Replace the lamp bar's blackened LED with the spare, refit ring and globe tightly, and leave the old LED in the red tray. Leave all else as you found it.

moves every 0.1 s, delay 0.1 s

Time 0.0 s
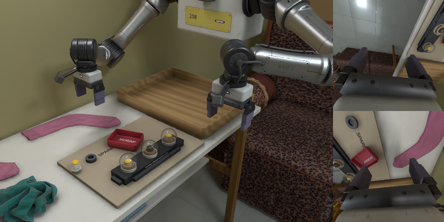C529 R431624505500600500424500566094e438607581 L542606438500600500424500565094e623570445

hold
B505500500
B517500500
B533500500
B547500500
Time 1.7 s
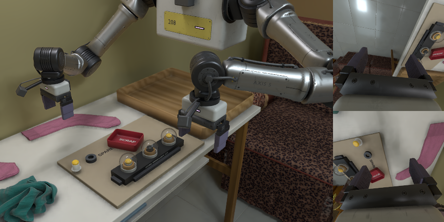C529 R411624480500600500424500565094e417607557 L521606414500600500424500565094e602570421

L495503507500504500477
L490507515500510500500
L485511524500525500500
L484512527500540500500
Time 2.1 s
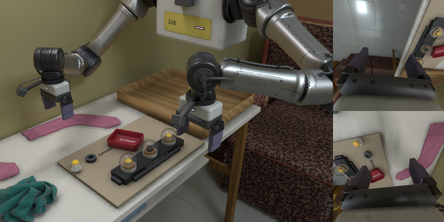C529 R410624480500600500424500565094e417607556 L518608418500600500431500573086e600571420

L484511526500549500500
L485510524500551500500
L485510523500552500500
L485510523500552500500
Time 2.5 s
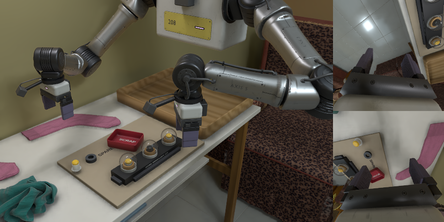C529 R410624480500600500424500565094e417607556 L512613428500600500494500600071e593575420

L485510523500552500500
L486510522500552500500
L486510522501552500500
L486510522500552500500
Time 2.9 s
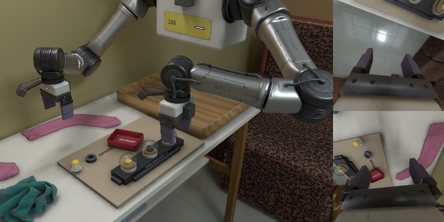C529 R410624480500600500424500565094e417607556 L505617438500600500563500577071e585577419

L485510523500552500500
L486510523500552500500e478500498
L486510523500552500500
L486510522500552500500
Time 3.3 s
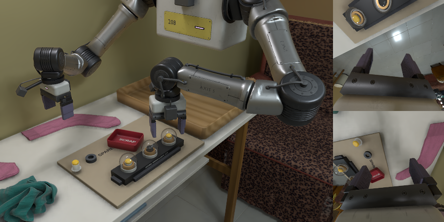C529 R410624480500600500424500565094e417607556 L499621447500600500599500513071e576579418

L485510523500552500500
L485510523501552500500
L486510522501552500500
L486510522500552500500
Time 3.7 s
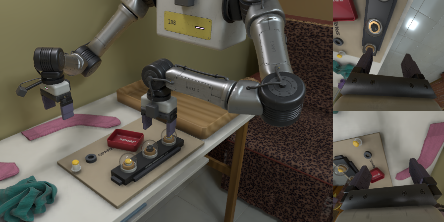C529 R410624480500600500424500565094e417607556 L493626457500600500581500442071e566579418

L486511522500552501500
L487514521500551501500
L489521518500545500500
L491526514500537500500
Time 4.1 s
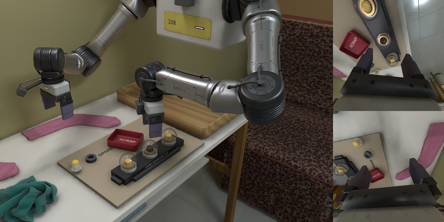C529 R410624480500600500424500565094e417607556 L488631465500600500521500402071e556579419

L495523509500523500500
L498515504500510500500
L500507500
hold
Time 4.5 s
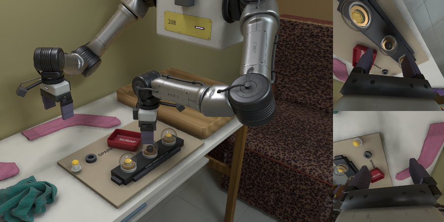C529 R411624480500600500424500565094e417607556 L486639469500600499493500400071e551581421

hold
L500500500
L500502500
L500508500
L501516500
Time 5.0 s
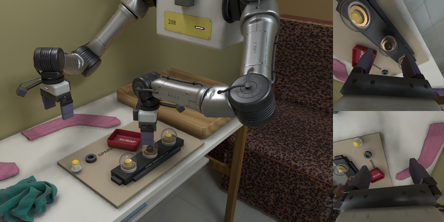C529 R410624480500600500424500565094e417607556 L486640468500600500493500400071e551582421

L501524500
L501527500
L500523500
L500516500
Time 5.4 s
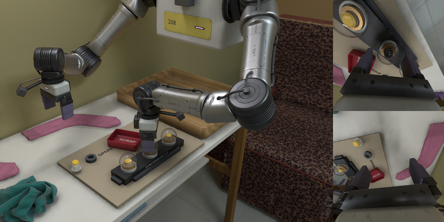C529 R410624480500600500424500565094e417607556 L486649468500600500493500400071e551585423

L500508500
hold
L500500500
L500500500500500500478
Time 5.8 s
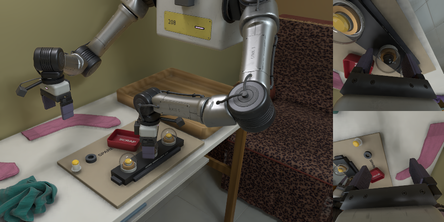C529 R410624480500600500424500565094e417607556 L486653468500600500493500400071e552587424

hold
hold
hold
hold
hold
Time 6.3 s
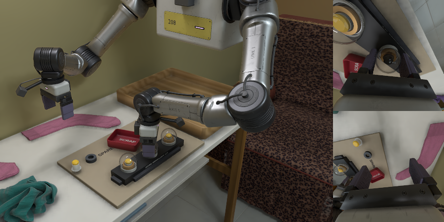C529 R410624480500600500424500565094e417607556 L486653468500600500493500400056e552587424

hold
L500500500501500500493
L500500500501500500504
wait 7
L500500500500492500500
L500500500500484500500
L500500500501479500500
L500500500500479500500
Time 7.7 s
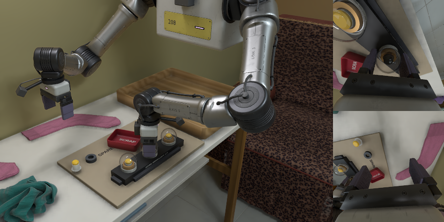C529 R410624480500600500424500565094e417607556 L486653468500600500500500400055e552588424

L500500500500486500500
hold
hold
L500500500500478500500
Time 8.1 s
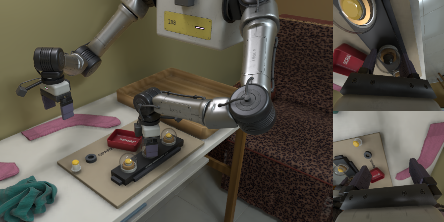C529 R410624480500600500424500565094e417607556 L486653468500600500522500402055e553590425

L500500500500457500500
L500500500500447500500
L500500500500447500500
L500500500500446501500
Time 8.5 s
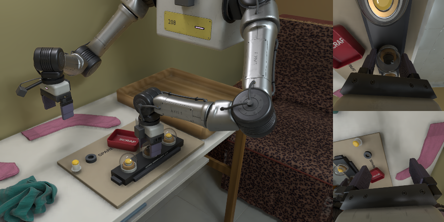C529 R410624480500600500424500565094e417607556 L486653468500600500565500424055e556595428

L500500500500447501500
L500500500500447500500
L500500499500447500500
L500500499500446500500
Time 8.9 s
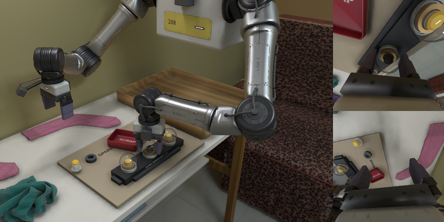C529 R410624480500600500424500565094e417607556 L486653468500600500599500490055e559602433

L500500499500446500500
L500500499500447500500
L500500500500447500500
L500500500500447500500
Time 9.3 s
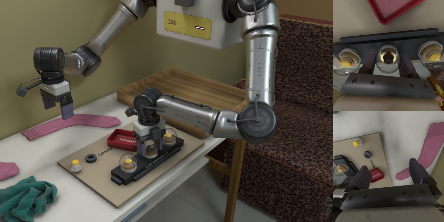C529 R410624480500600500424500565094e417607556 L486653468500600500579500562055e562610440

L501500500500447500500
L501500500500447500500
L501500500500447500500
L500500500500447500500
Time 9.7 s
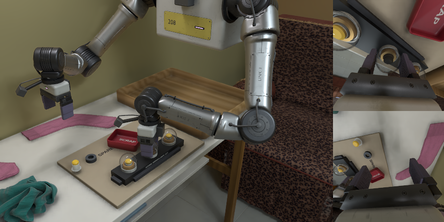C529 R410624480500600500424500565094e417607556 L486653468500600500514500599055e565618449

L500500500500446500500
L500500500500446500500
L501500500500447499500
L501500500500447499500
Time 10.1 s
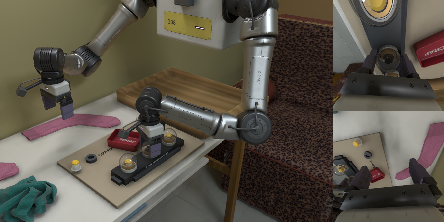C529 R410624480500600500424500565094e417607556 L486653468500600500442500581055e565625461

L501500500500447499500
L501501500500447499500
L501501500500447499500
L501501500500447499500
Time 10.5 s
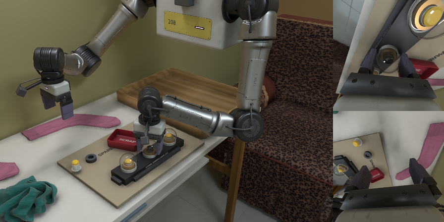C529 R410624480500600500424500565094e417607556 L486652468500600500402500518055e564631477

L501501500500450499510
L501501500500468499508e493503521
hold
hold
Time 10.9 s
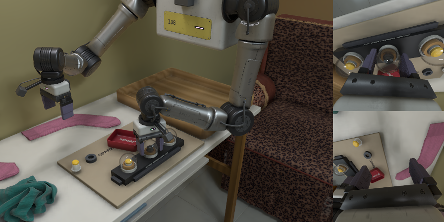C529 R410624480500600500424500565094e417607556 L486652468499600500411499455055e560634491

L500500501501500500500
hold
L499500501500504500500
L499500500500523500500
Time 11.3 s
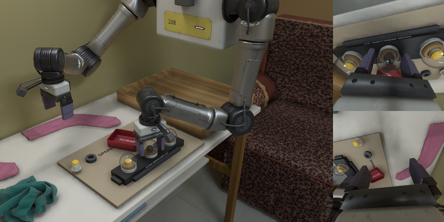C529 R410624480500600500424500565094e417607556 L486653468500600501412500453063e560634491

L499500500500544500500
L500499498500554500500
L501499499500556500500e510489455
L500500500500556500500
